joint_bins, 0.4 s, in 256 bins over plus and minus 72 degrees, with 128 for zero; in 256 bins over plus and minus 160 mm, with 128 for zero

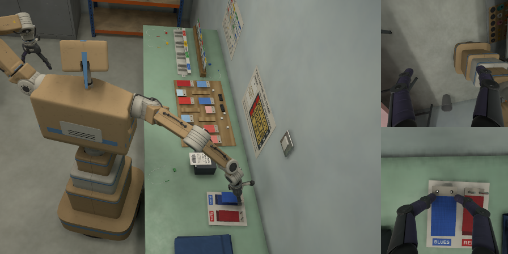R joints 62 131 -128 70 -14 24 -140, -145 -807 66, 6 -36 -93, -98 -19 1, 37, tips 0 -26 146, 0 28 147. L joints -9 132 18 124 -67 35 -128, 289 413 235, 0 0 -100, 0 -100 0, 126, tips 0 75 146, 0 -74 147. Torso joints 451. Base. Camera -915 -454 1528, 62 -2 -79, 16 -98 15

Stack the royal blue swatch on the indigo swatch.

129 128 127 128 128 127 129 45 128 128 128 128 128 128 128 128 128 128 128 128 128 255 128 128 128 128 128 128 128 128 128 128
